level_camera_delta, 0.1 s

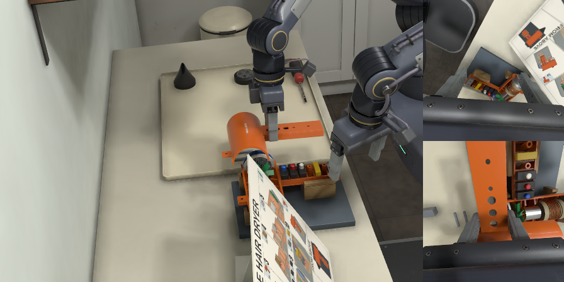R 55 912 1303, -1 99 -11, 7 -11 -99, 44. L 199 833 1061, -11 98 17, -85 0 -53, 90. Base. Camera 1810, -5 58 81, 100 9 0

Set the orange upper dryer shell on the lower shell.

R518499456498500500494 L500500500
